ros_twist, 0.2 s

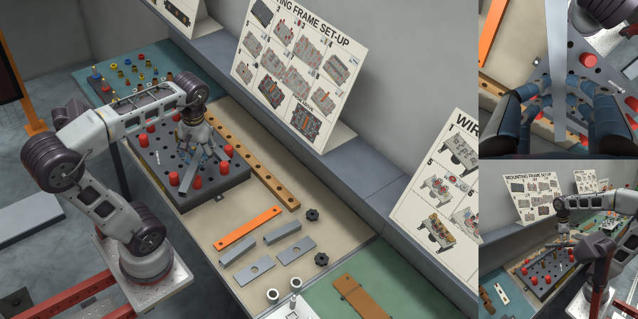R 546 19 147, 0 -1 -100, -64 77 -1, 18, tips 18 -16 146, 18 18 146, -18 18 146, -18 -16 146. Base. Camera 86 -825 1161, 40 55 -73, 81 -59 0

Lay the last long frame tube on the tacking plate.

twist: {linear: {x: -0.032, y: 0.106, z: 0.006}, angular: {x: 0.00, y: 0.01, z: 0.72}}
gripper: {position: 0.003}
thumb: {thumb_x: 0.000, thumb_y: 0.000, thumb_z: 0.000}
index: {index_x: 0.000, index_y: 0.000, index_z: 0.000}
middle: {middle_x: 0.000, middle_y: 0.000, middle_z: 0.000}
ring: {ring_x: 0.000, ring_y: 0.000, ring_z: 0.000}
cmd_vel: {linear: {x: 0.000, y: 0.000}, angular: {z: 0.00}}
